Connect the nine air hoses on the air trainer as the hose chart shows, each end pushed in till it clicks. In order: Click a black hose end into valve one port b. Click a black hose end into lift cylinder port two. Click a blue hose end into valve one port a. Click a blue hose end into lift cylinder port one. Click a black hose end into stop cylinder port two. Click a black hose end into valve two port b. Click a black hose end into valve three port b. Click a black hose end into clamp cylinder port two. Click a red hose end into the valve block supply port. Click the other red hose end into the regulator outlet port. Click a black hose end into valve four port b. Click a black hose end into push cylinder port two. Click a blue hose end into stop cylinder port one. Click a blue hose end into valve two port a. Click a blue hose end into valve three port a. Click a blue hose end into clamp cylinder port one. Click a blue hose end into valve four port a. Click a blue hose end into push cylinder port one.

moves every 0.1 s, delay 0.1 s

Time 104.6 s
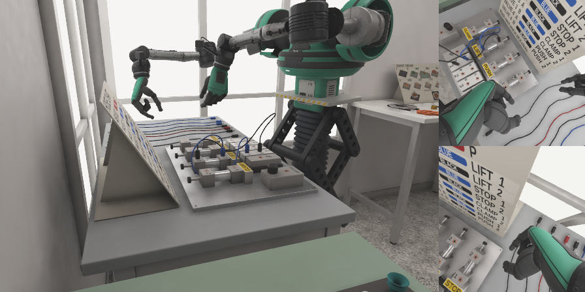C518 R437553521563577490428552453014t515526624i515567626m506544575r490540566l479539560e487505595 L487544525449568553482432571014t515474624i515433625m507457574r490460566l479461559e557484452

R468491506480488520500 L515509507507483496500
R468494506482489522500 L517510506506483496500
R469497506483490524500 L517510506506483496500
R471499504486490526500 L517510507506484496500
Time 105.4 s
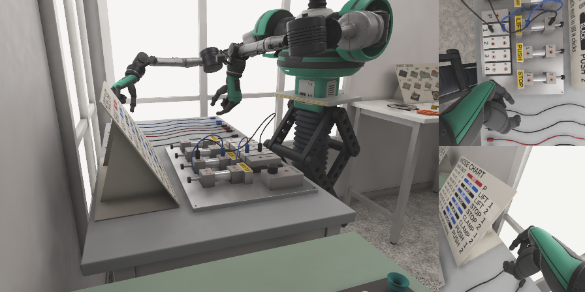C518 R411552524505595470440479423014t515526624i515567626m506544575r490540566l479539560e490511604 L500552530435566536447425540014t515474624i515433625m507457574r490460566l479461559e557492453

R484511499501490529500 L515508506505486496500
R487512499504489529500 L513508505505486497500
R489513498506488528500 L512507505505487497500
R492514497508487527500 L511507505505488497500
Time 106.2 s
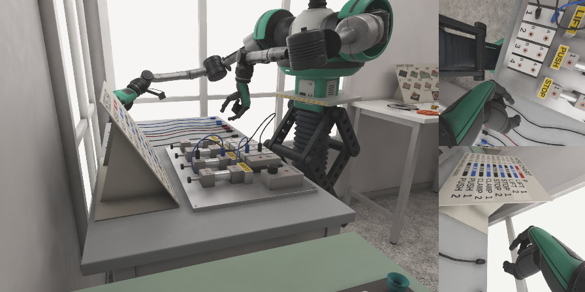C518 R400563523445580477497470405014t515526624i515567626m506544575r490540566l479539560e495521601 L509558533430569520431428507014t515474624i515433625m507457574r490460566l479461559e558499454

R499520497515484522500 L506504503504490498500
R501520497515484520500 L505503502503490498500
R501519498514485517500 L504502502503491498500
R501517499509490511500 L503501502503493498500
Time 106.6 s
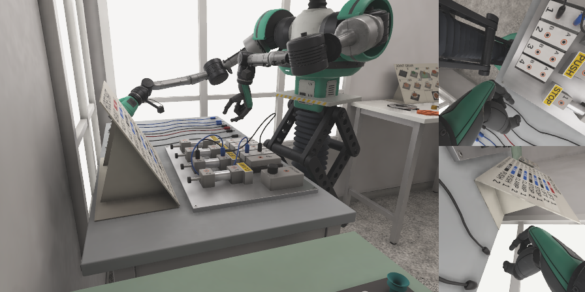C518 R400571522429567478525494403014t515526624i515567626m506544575r490540566l479539560e496524597 L512559534430570513429430494014t515474624i515433625m507457574r490460566l479461559e559502454

R501513500504495505500 L502501501502494498500
R501508500 L501500500501496499500
R500504500
hold
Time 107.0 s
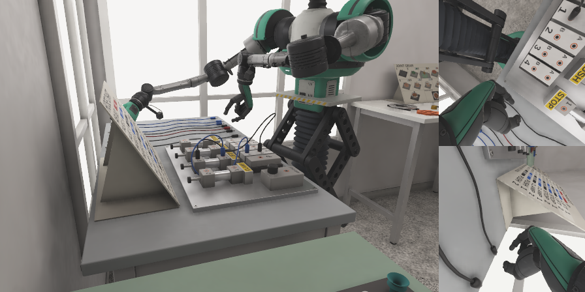C518 R399575522427564477529499404014t515526624i515567626m506544575r490540566l479539560e496525595 L512560534430571511428431488014t515474624i515433625m507457574r490460566l479461559e559503454

L500500500
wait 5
R501499499 L501500499
hold
hold
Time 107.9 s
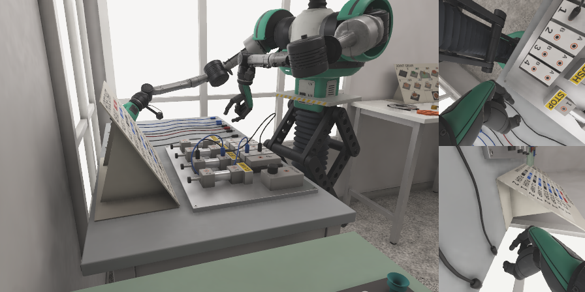C518 R400575521427564477529499404014t515526624i515567626m506543575r490540566l479539560e496525595 L512560534430571511428431488014t515474624i515433625m507457574r490460566l479461559e559503454

R500500500
hold
R500500500
R500504500500499500500
R500510500500498500500
R500516499500497500500
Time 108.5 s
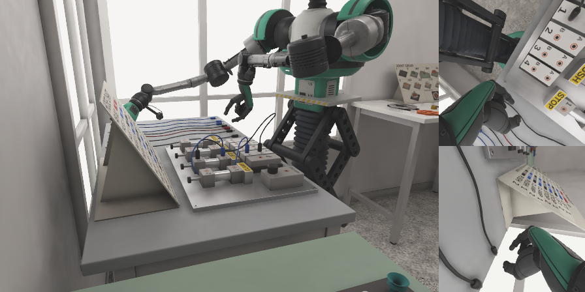C518 R400577521427564476530499405014t515526624i515567626m506543575r490540566l479539560e496525593 L512560534430571511428431488014t515474624i515433625m507457574r490460566l479461559e559503454

R500519499500497500500
R501518499
R501515500500499500500
R500513500
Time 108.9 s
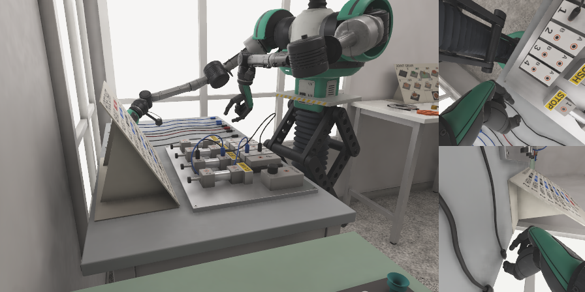C518 R400584521428564474533499406014t515526624i515567626m506543575r490540566l479539560e497526587 L512560534430571511428431488014t515474624i515433625m507457574r490460566l479461559e559503454

R500510500
hold
R501505501501500500500t502501500
hold
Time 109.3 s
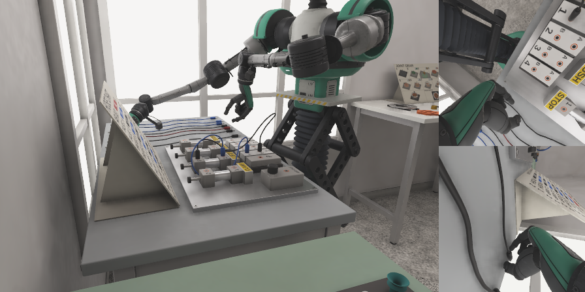C518 R400586521428564473533498406014t513526624i515567625m506543575r490540566l479539560e496525584 L512560534430571511428431488014t515474624i515433625m507457574r490460566l479461559e559503454

R500504501i500501500
Rt503501500
hold
Rt503503500i501497500
R500505501t502505500i501495500
R500506501
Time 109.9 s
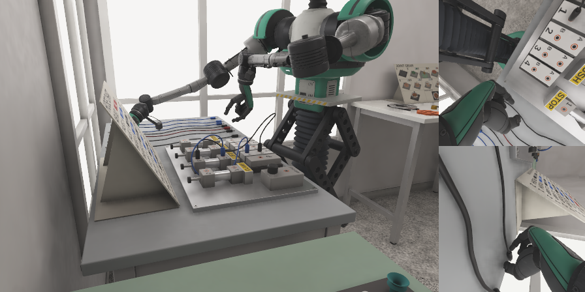C518 R400586521428564473533499406013t513526624i515567625m506544575r490540566l479539560e496525584 L512560534430571511428431488014t515474624i515433625m507457574r490460566l479461559e559503454

Rt502505500i501494500
Rt502505500i501493500
L498500500
R500507502t501505500i501491499
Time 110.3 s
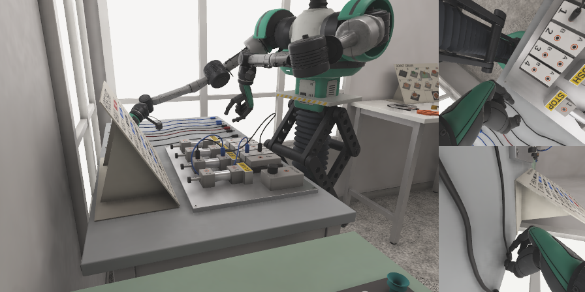C518 R400586520428564473534498406007t514531624i515564627m506543574r490540566l479539560e496525583 L513560534430571511429431488014t515474624i515433625m507457574r490460566l479461559e559503454

R500507502t501505500i501490499
Rt501505500i501490499
Rt501505500i502489499
Rt501504499i502490497
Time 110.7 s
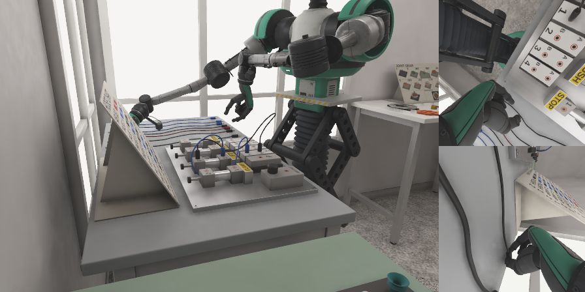C518 R400586520428563473534498406002t514535625i515561627m506543574r490540566l479539560e496525583 L512560534430571511429431488014t515474624i515433625m507457574r490460566l479461559e559503454

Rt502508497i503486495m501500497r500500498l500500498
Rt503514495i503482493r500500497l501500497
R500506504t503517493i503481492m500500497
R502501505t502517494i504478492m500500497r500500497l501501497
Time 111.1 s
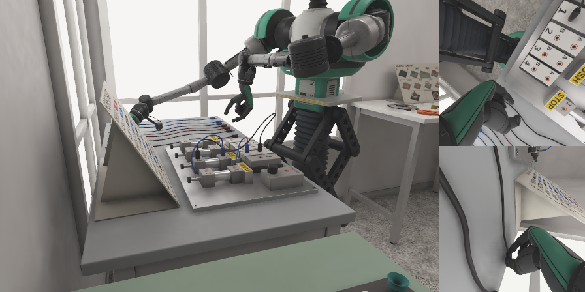C518 R400586520428563473534498406000t514536624i515560627m507543572r491540563l479539558e496525584 L512560534430571511429431488014t515474624i515433625m507457574r490460566l479461559e559503454

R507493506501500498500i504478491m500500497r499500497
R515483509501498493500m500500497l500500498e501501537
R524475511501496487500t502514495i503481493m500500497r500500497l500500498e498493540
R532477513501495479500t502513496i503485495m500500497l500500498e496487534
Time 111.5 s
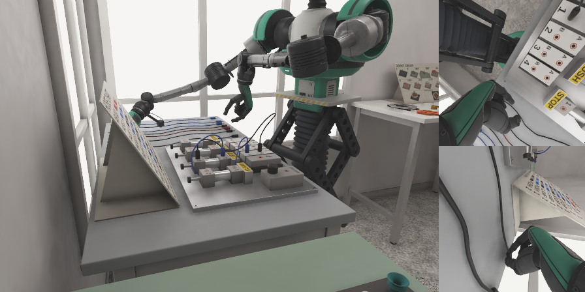C518 R404582523432568473535497406001t514535624i516558626m506544568r490540560l479540555e497526597 L512560534430571511428431488014t515474624i515433625m507457574r490460566l479461559e559503454

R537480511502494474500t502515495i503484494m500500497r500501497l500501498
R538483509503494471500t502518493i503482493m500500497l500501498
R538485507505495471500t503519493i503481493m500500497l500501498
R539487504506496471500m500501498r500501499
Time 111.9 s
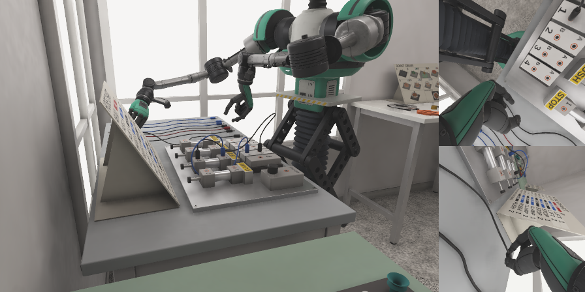C518 R420575527463588471539486409001t514535624i516558626m506544565r490541557l478541552e495520604 L512560534430571511428431488014t515474624i515433625m507457574r490460566l479461559e559503454

R540487501507498471500t503518494l500501499
R540486497508500471500
R540486494510501471500i500481492r499501499
R540485489511504472500
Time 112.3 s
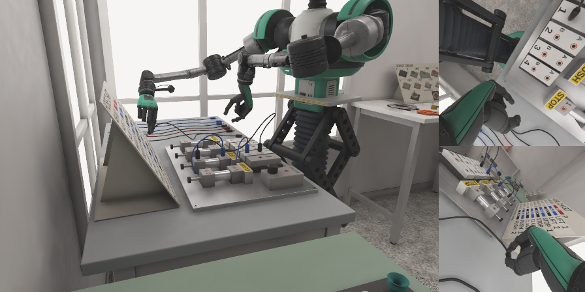C518 R438570527501598480534481408001t514535624i519558627m506545563r490542557l478542551e493518603 L512560534430571511428431488014t515474624i515433625m507457574r490460566l479461559e559503454

R539484486511507473500
R536483483511510474500e498497496
R534484480511512476500e498498497
R530485477510515478500e500500498
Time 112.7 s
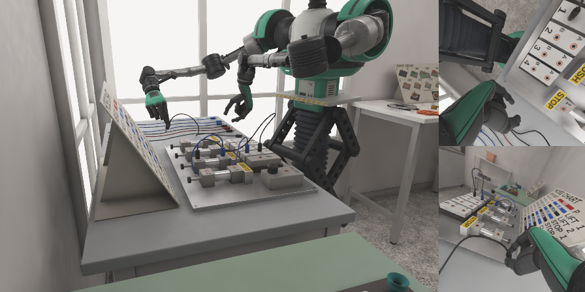C518 R455564521537593493516486402001t514535624i516557626m506545563r490542556l478542551e492517601 L512560534430571511428431488014t515474624i515433625m507457574r490460566l479461559e559503454

R526487475508518479500
R520492475507520481500
R515499476506520484500t504516495i502485495m500500499r500501500
R509508481503513491500t503511497i501490497
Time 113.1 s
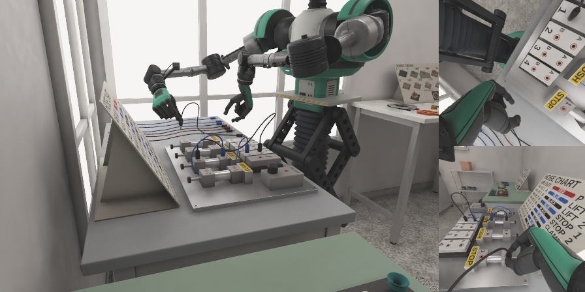C518 R466559511559580491488497401001t514535624i516557626m506545563r490542556l478542551e493519601 L512560534430571511428431488014t515474624i515433625m507457574r490460566l479461559e559503454

R505514487501506496500t503509497i501492497
R502514493t502510497m500500501
R500511498
R500507500
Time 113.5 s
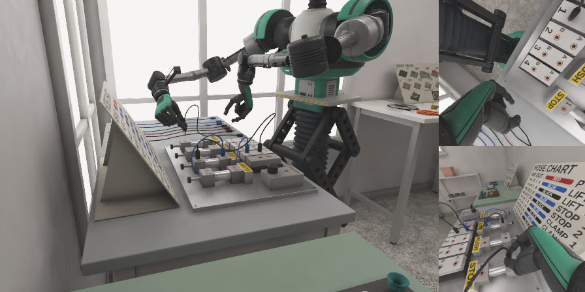C518 R468564506563576487479500402002t516534624i516558626m507545563r490543556l478542551e494521599 L512560534430571511428431488014t515474624i515433625m507457574r490460566l479461559e559503454

hold
R500501500
R500500500
hold
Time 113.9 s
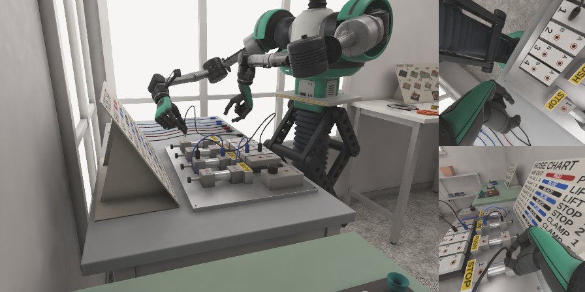C518 R468565506563576487479500402002t516535624i516559626m507545563r490543556l478542551e495522599 L512560534430571511428431488014t515474624i515433625m507457574r490460566l479461559e559503454

hold
hold
R500501502499500504500
R501502503497500507500
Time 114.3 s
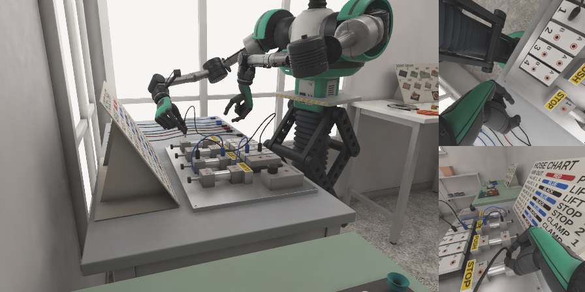C518 R468565506563577487479500402002t516535624i516559626m507545563r490543556l478542551e495522599 L512560534430571511428431488014t515474624i515433625m507457574r490460566l479461559e559503454

R501503503
R501504501
R500503500
Rt500510497
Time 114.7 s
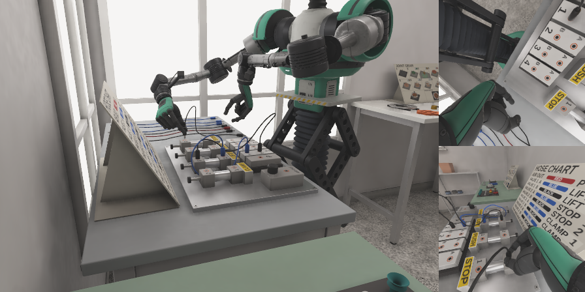C518 R468567507558580485480496402002t516535624i516559626m507545563r490543556l478542551e496523601 L512560534430571511428431488014t515474624i515433625m507457574r490460566l479461559e559503454

R500501500
hold
hold
hold
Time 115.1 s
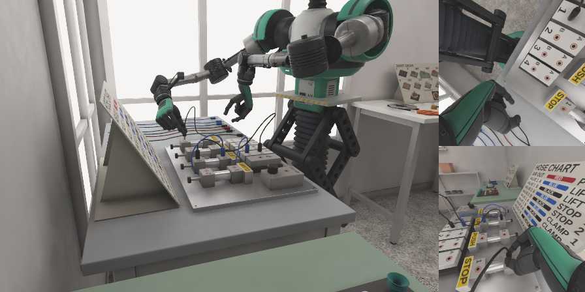C518 R468567507558580485480496402002t515535624i516559626m507545563r490543556l478542551e496523601 L512560534430571511428431488014t515474624i515433625m507457574r490460566l479461559e559503454

hold
R500501500
R500503500
R500504500
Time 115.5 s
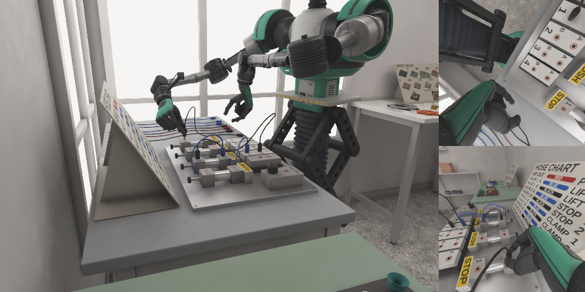C518 R468568507558580485480496402002t515535624i516559626m507545563r490543556l478542551e496523601 L512560534430571511428431488014t515474624i515433625m507457574r490460566l479461559e559503454

R501503500
R501502500
hold
R500502500
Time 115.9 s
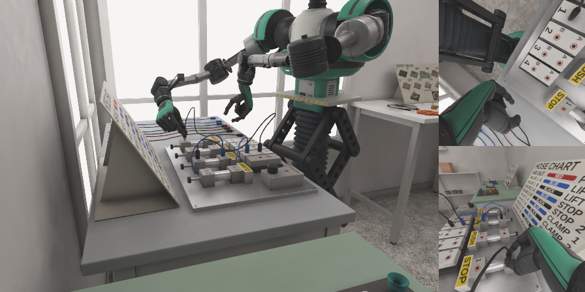C518 R468569507558580485479496402002t515535624i516559626m507545563r490543556l478542551e496523601 L512560534430571511428431488014t515474624i515433625m507457574r490460566l479461559e559503454

hold
Rt500511497i501489497
Rt500513496i502488496
Rt500514495i502486495
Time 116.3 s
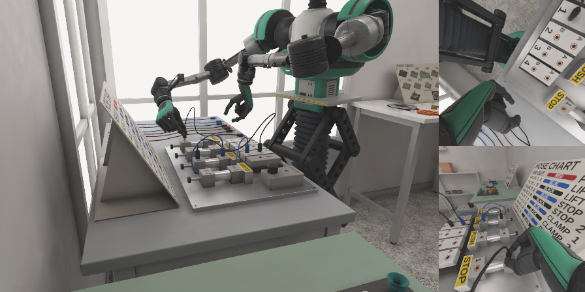C518 R468569507558580485479496402001t515535624i516559626m507545563r490543556l478542551e496523601 L512560534430571511428431488014t515474624i515433625m507457574r490460566l479461559e559503454

Rt501516495i503484495m500500499
Rt501517494i503483494
Rt501519493i503481493
Rt501522491i503477491
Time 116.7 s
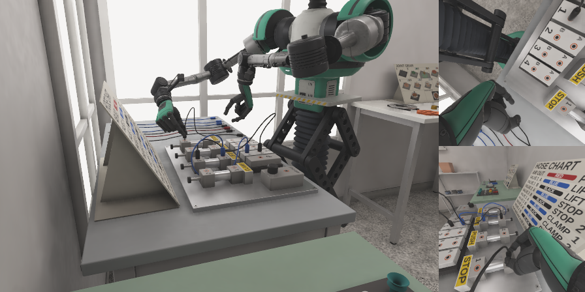C518 R468569507558580485479496402001t515536624i516558626m507545563r490543556l478542551e496523601 L512560534430571511428431488014t515474624i515433625m507457574r490460566l479461559e559503454

Rt502527489i505472488
R500502501t502527488i503472487
R501502500499500501500t503526488i497472486
R501504499t506526488
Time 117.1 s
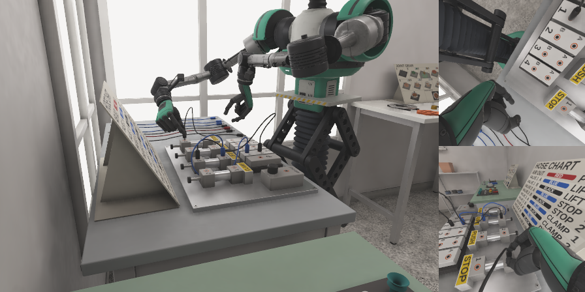C518 R468569507558580484480496402000t512536624i517558627m507545563r490543556l478542551e496523601 L512560534430571511428431488014t515474624i515433625m507457574r490460566l479461559e559503454

R500505500500500500500t507527489i504472487
R500505500t507527489
R500506500
R500506500
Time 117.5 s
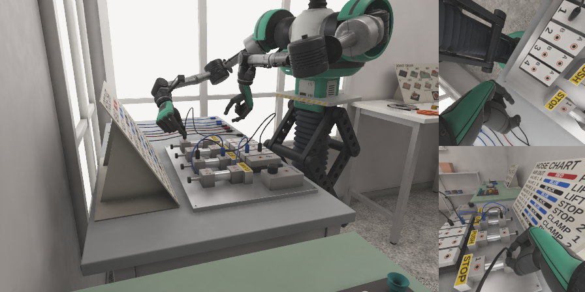C518 R468570507558580484480495402000t514536624i517558626m507545562r490543556l478542551e496524601 L512560534430571511428431488014t515474624i515433625m507457574r490460566l479461559e559503454

hold
hold
hold
Rt505529487i505471486
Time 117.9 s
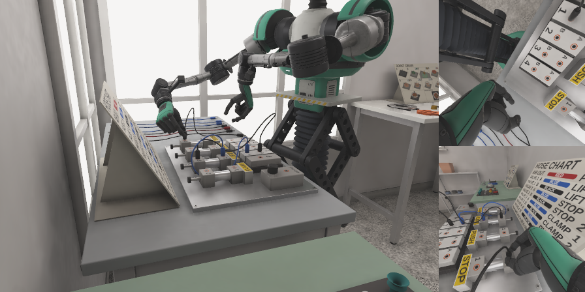C518 R468570507558580484480495402001t515536624i517558626m507545562r490543556l478542551e496524601 L512560534430571511428431488014t515474624i515433625m507457574r490460566l479461559e559503454

R501505500t505530486
R501507501i505470485
R501509502
R501511502
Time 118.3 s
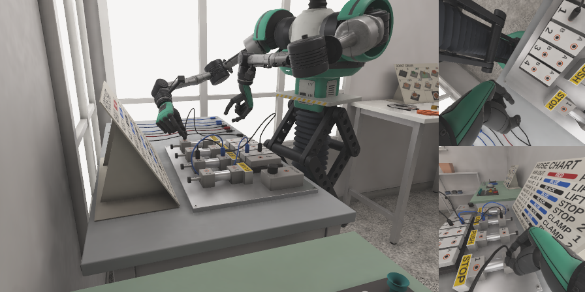C518 R468571507558580484479495402000t516536624i516558626m507545562r490543556l478542551e497524601 L512560534430571511428431488014t515474624i515433625m507457574r490460566l479461559e559503454

R501512502
R501513502
R502513502t501528488i506468484
R502513502
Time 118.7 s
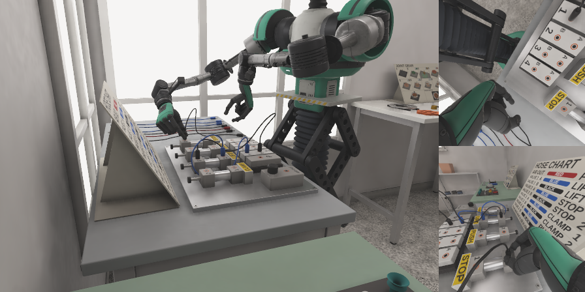C518 R468572507558580483479494402000t519537624i516559627m507545562r490543556l478542551e497524600 L512560534430571511429431488014t515474624i515433625m507457574r490460566l479461559e559503454

R502513502
hold
hold
hold
R501506501t499514495i503483494
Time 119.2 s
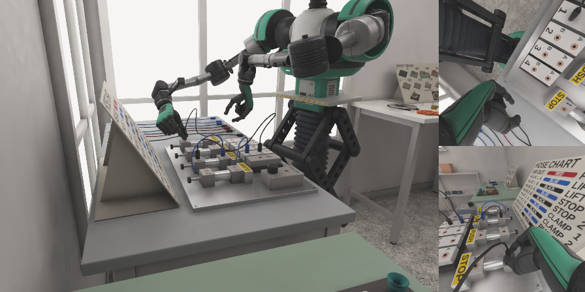C518 R468572507558580483479494402000t520537624i516558626m507545562r490543556l478542551e497525600 L512560534430571511428431488014t515474624i515433625m507457574r490460566l479461559e559503454

R500501500t499500500i500499500e497496502
R500500500t500499500i500501500e497496502
R501500500t500499500i500501500
R501495500t500499499i500502499
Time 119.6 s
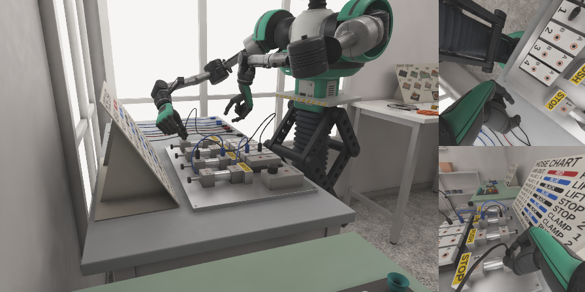C518 R467572507558580484480496402003t520534624i515560627m507545562r490543556l478542551e496524601 L512560534430571511428431488014t515474624i515433625m507457574r490460566l479461559e559503454

R500489500t500498499i500502499
R500486499t498493500i499508499m500499504r500498503l501498502
R500488499t497493500i499506499r500497504l500499503
R500492500t497496501i500503500m500499508r500498506l501498506
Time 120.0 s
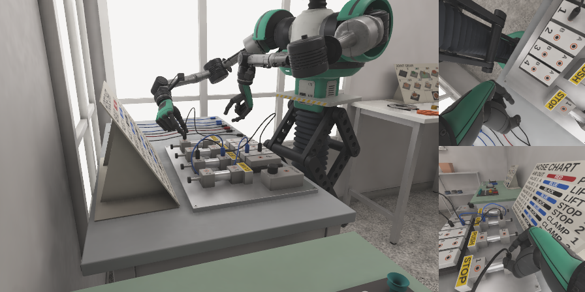C518 R468567507558580484480496402011t518529624i515567626m507544565r490541558l478541553e495522602 L512560534430571511428431488014t515474624i515433625m507457574r490460566l479461559e559503454

Rt497500501i500499500l500500504
R500499500l500500502
Rt499501500m500501503r500500502l500500502
Rm500500502r500500502
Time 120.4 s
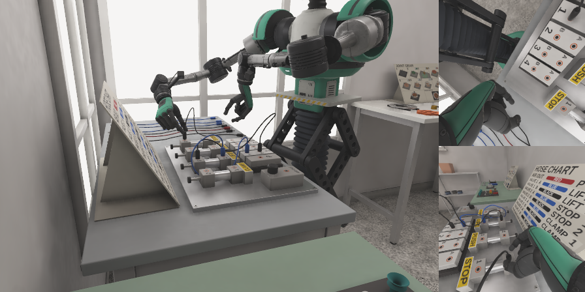C518 R468567507558580484480496402011t515528625i515566626m507543571r490540563l478540557e495522602 L512560534430571511428431488014t515474624i515433625m507457574r490460566l479461559e559503454

Rm500500502r500500502
Rm499500502r500500502l501500501
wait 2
Rt500505500i501494500l500499501
R501499500
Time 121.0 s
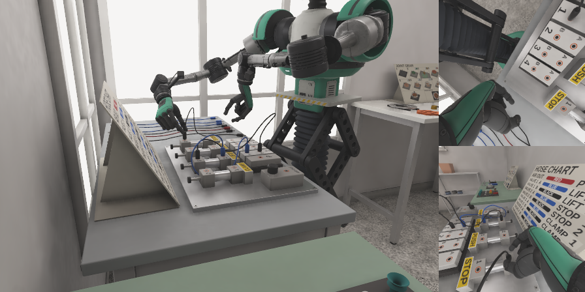C518 R468567507558580484480496402010t515529624i515565626m506543574r490540566l479540559e495522602 L512560534430571511428431488014t515474624i515433625m507457574r490460566l479461559e559503454

Rt500505500i501494500
Rt500505500i500494500
Ri500494500
Rt499504500i500494500
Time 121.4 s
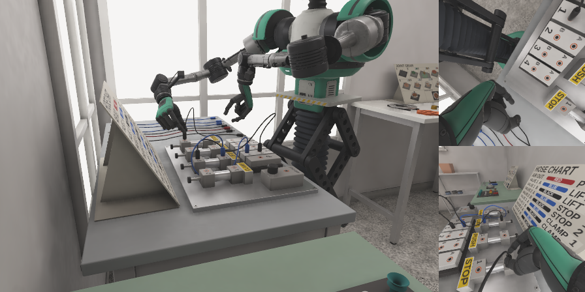C518 R468566507558580484480496402000t515536625i516557626m506544574r490540566l478539560e495522602 L512560534430571511428431488014t515474624i515433625m507457574r490460566l479461559e559503454

Rt500505500i501494500
Rt500505498i501494498
Rt501510497i502489496m500500498r500500499l501500498
Ri501490497m501500497r500500498
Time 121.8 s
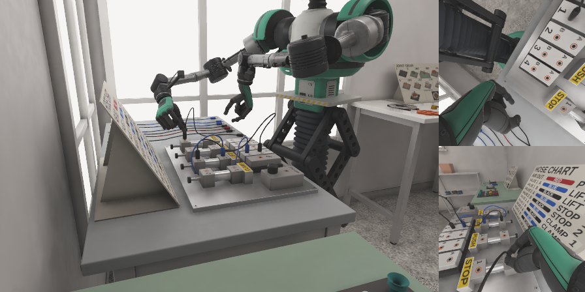C518 R468566507558580484479496402000t516536625i517551625m506544574r490540566l479539559e495522602 L512560534430571511428431488014t515474624i515433625m507457574r490460566l479461559e559503454

Rt500512497i501491497r500500497
Rm500500498l500501498
hold
R500501500r500501499
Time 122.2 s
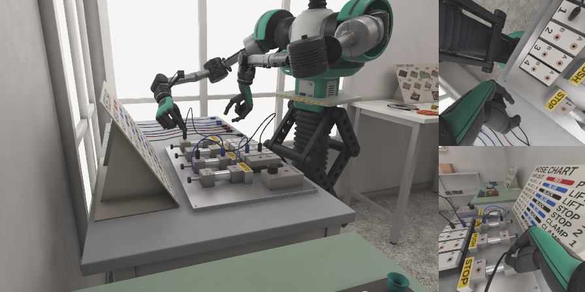C518 R468566507558580484480496402000t515538625i516552626m506544571r490540563l479540557e495522602 L512560534430571511428431488014t515474624i515433625m507457574r490460566l479461559e559503454

hold
hold
R500503500
R501506501
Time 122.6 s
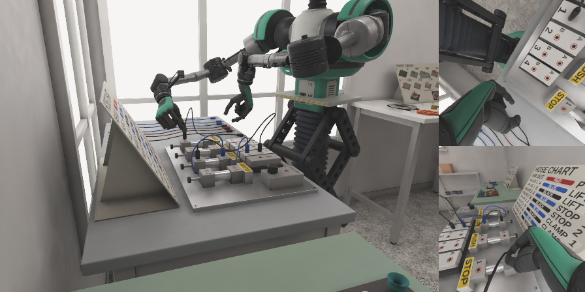C518 R468566507558580484480495402000t515538625i516552626m506544571r490541562l479540556e495522602 L512560534430571511428431488014t515474624i515433625m507457574r490460566l479461559e559503454

R501509501
R501512502
R501514502
R501515503
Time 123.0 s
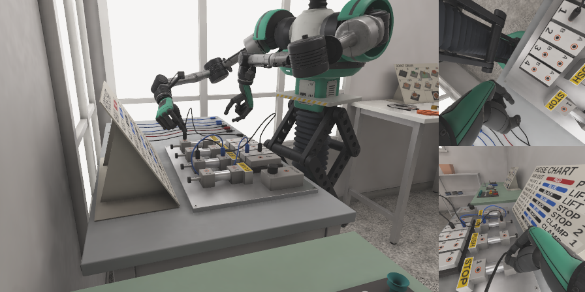C518 R468567507558580484479495402000t515538625i516552626m506544571r490541562l479540556e496523602 L512560534430571511429431488014t515474624i515433625m507457574r490460566l479461559e559503454

R501514502
R501514503
R502514503
hold
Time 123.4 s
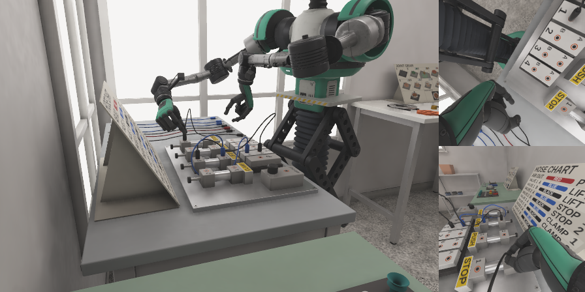C518 R468568507558580483479494402000t516538625i516552626m506544571r490541562l479540556e496523601 L513560534430571511429431488014t515474624i515433625m507457574r490460566l479461559e559503454

hold
hold
R501506502t500509497i501492497
R501500500t500501499i500501500m500500501r500500502l500500501
R501499500t500491500i499511500m500500503r500499503l500499502
